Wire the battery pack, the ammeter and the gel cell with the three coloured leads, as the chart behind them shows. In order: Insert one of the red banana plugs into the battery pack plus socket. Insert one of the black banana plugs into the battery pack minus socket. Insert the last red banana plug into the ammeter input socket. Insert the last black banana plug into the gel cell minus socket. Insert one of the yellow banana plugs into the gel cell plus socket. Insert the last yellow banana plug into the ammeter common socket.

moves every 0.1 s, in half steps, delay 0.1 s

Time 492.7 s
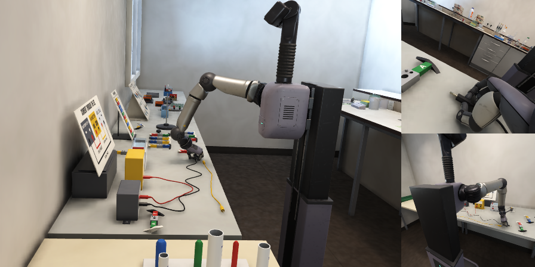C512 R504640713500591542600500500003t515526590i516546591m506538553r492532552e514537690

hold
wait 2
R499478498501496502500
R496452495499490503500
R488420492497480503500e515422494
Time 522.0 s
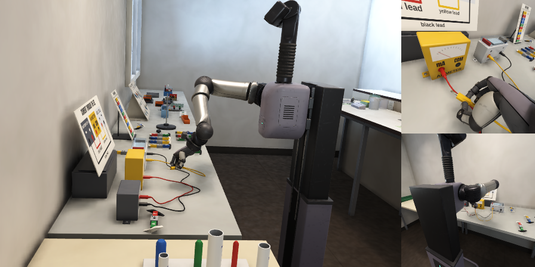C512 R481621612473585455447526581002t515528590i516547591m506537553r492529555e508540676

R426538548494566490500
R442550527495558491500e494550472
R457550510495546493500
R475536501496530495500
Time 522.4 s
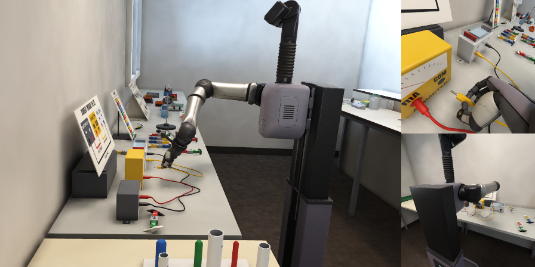C512 R468625622463585463481532593002t515528590i516547591m506537553r492529555e508545677

R489520500
hold
hold
hold
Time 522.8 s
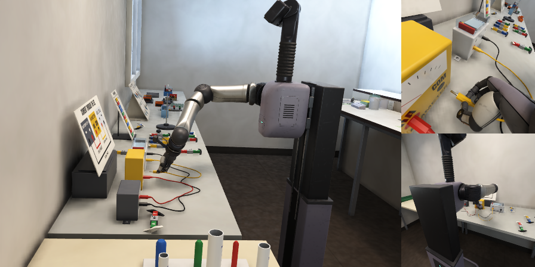C512 R464630622460585467494534594002t515528590i516547591m506537553r492529555e508549674

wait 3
R503498497
hold
hold
R489500494
R477500492
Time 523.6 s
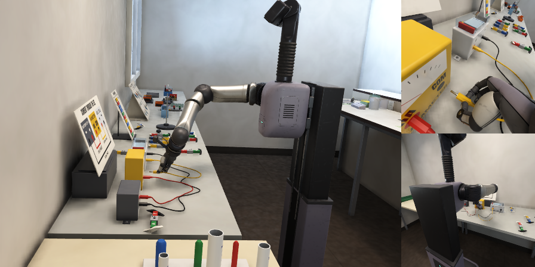C512 R464630622460585467494534594002t515528590i516547591m506537553r492529555e508549673

R473500491
R474500493
R479498495
R481498496
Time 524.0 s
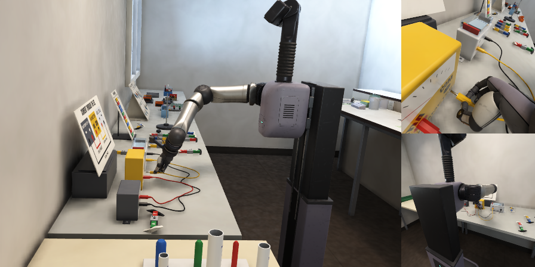C512 R461631621460585467494534594002t515528590i516547591m506537553r492529555e508550671

hold
hold
hold
hold
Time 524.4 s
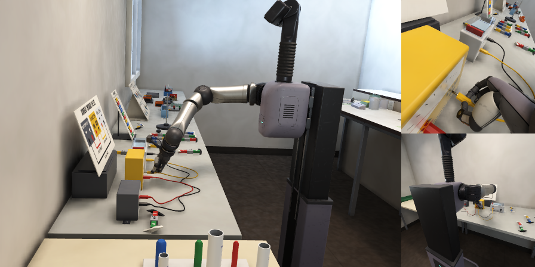C512 R458631621460585467494534594002t515528590i516547591m506537553r492529555e508550670

R497498499500502500500t499501500i500499500m500499509r500505500
R493498498500504500500t500505499i501496499m500499508r500504500
R489498498500508500500t500509497i501493496m500500504r500502498
R488498496500510500500t501510496i502491495m500500498r500500497
R485498495500514500500t502511495i502489493
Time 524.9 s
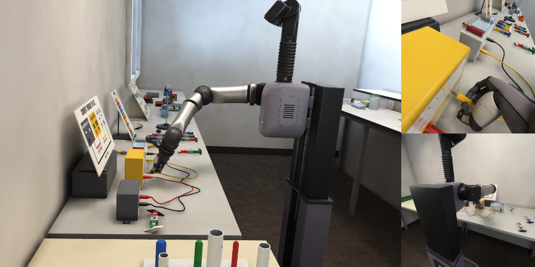C512 R457631621460585467496534594001t514528590i515548592m506536560r492533555e507550670

R483498494500514500500t503513494i503487492m500500497r500500497
R483500496501514502500t503515492i502485490m500500497
R483498494501512502500t503516491i501484489r500500498
R483498496501510502500t504518489i503482488m500500498r500500498
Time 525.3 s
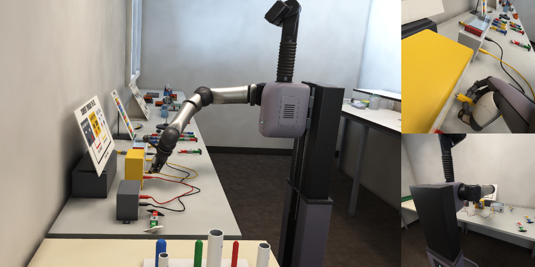C512 R456630620458586470503534594000t513529590i516548591m506537556r492532551e507551667

R482498498500508500500t505519489i504482488m500501498
Rr500501498
hold
hold
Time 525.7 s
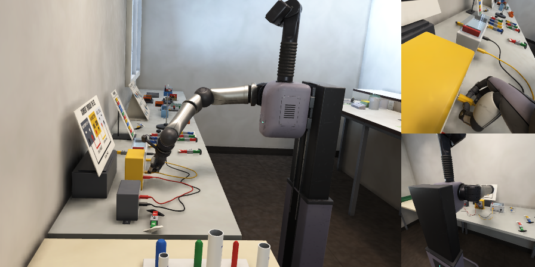C512 R454630620456585472507534594000t512530590i516548591m506537554r492533549e507552665

hold
R499498496t505514492i503486492r500501499
R503498497t502505498i501495498r500501500
R504498499t500499500i500501500r500500501
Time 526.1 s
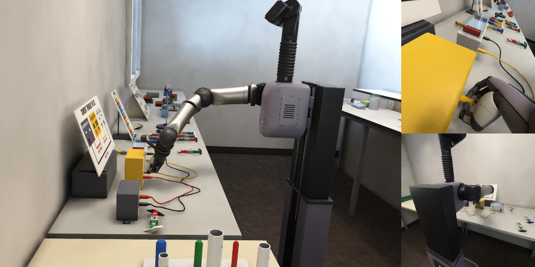C512 R454630620456585473508534594000t512530590i515548591m506537553r492534548e507552665

R506494498t500498500i500502500r500499501
R518484502t500497500i500502500r500499500
R532470505t500496500i500503500
R545458510t501494500i499507499m500499504r500500503
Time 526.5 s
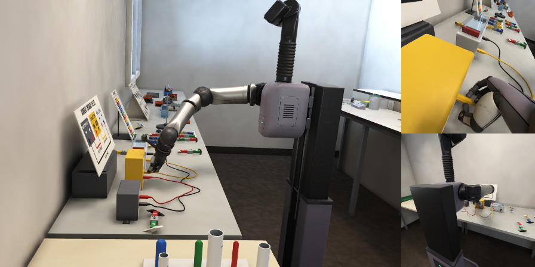C512 R455629620456585472507534594005t512527590i515551592m506537553r492533549e507551666

R548452513i499507499m500499506r500500504
R537462512t502497500i499504500m500499506r500500505
Rt502499501m500500505r500500504
hold
